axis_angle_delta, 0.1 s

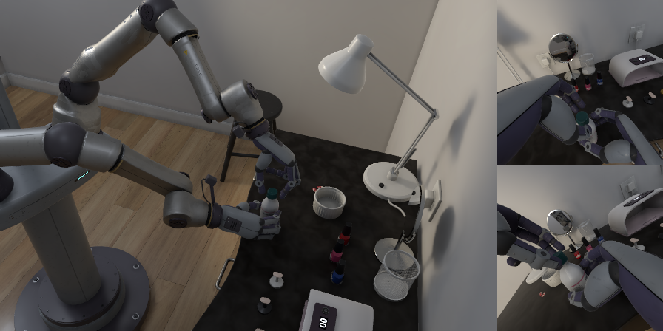R 679 279 823, 13 92 -38, 99 -14 0, 35, tips 17 23 137, 25 74 138, 5 75 137, -14 73 134. L 680 281 901, 13 -34 -93, -90 -43 3, 36, tips 16 -25 137, 25 -78 138, 6 -78 138, -11 -31 88. Camera 1032 -367 1631, -42 62 -66, 81 59 5

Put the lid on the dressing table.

right position: -0.1 0.0 -0.4; rotation: -0.34 0.91 0.25 0.3; gripper: 2.1; thumb: -0.2 3.2 -1.0; index: -0.1 -1.7 -0.5; middle: 0.0 -1.1 -0.5; ring: 0.0 -0.5 -0.2
left position: 0.1 0.1 0.0; rotation: 0.17 -0.04 -0.98 4.1; gripper: 3.7; thumb: 0.0 0.1 0.0; middle: 0.0 0.0 0.0; ring: 0.0 0.0 0.0
